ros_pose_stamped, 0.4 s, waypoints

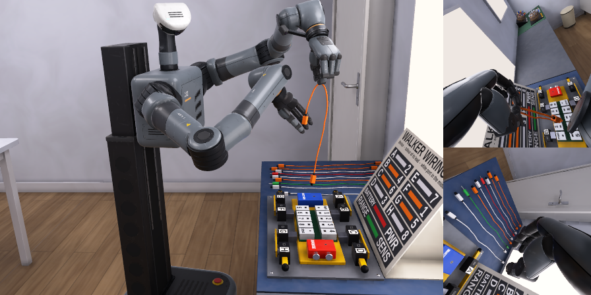R 506 -19 262, 64 -13 -76, 3 99 -15, 30, tips 17 23 124, 26 70 125, 6 70 124, -15 70 121. L 571 -157 428, 0 -2 -100, -53 85 -2, 0, tips 17 -39 108, 24 -50 109, 6 -45 64, -14 -42 56. Base. Camera 609 -1358 623, -26 92 -30, 97 26 -5
right_pose: {position: {x: 0.5059, y: -0.0191, z: 0.2620}, orientation: {x: -0.012, y: 0.938, z: -0.076, w: 0.339}}
right_gripper: {position: 0.0302}
right_thumb: {thumb_x: 0.0171, thumb_y: 0.0234, thumb_z: 0.1238}
right_index: {index_x: 0.0256, index_y: 0.0703, index_z: 0.1250}
right_middle: {middle_x: 0.0056, middle_y: 0.0701, middle_z: 0.1244}
right_ring: {ring_x: -0.0147, ring_y: 0.0702, ring_z: 0.1214}
left_pose: {position: {x: 0.5712, y: -0.1566, z: 0.4284}, orientation: {x: 0.273, y: -0.962, z: 0.009, w: 0.000}}
left_gripper: {position: 0.0000}
left_thumb: {thumb_x: 0.0170, thumb_y: -0.0393, thumb_z: 0.1081}
left_index: {index_x: 0.0242, index_y: -0.0502, index_z: 0.1092}
left_middle: {middle_x: 0.0056, middle_y: -0.0449, middle_z: 0.0636}
left_ring: {ring_x: -0.0135, ring_y: -0.0424, ring_z: 0.0565}
base: {forward: 0.0000, left: 0.0000, turn_left: 0.000}

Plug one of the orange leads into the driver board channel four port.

right_pose: {position: {x: 0.5048, y: -0.0056, z: 0.2631}, orientation: {x: -0.021, y: 0.936, z: -0.084, w: 0.340}}
right_thumb: {thumb_x: 0.0171, thumb_y: 0.0235, thumb_z: 0.1239}
right_index: {index_x: 0.0257, index_y: 0.0702, index_z: 0.1250}
right_middle: {middle_x: 0.0056, middle_y: 0.0702, middle_z: 0.1244}
right_ring: {ring_x: -0.0148, ring_y: 0.0703, ring_z: 0.1214}
left_pose: {position: {x: 0.5434, y: -0.0654, z: 0.4662}, orientation: {x: 0.273, y: -0.962, z: 0.004, w: 0.000}}
left_thumb: {thumb_x: 0.0188, thumb_y: -0.0502, thumb_z: 0.1013}
left_index: {index_x: 0.0232, index_y: -0.0399, index_z: 0.1016}
left_middle: {middle_x: 0.0056, middle_y: -0.0450, middle_z: 0.0636}
left_ring: {ring_x: -0.0134, ring_y: -0.0421, ring_z: 0.0567}
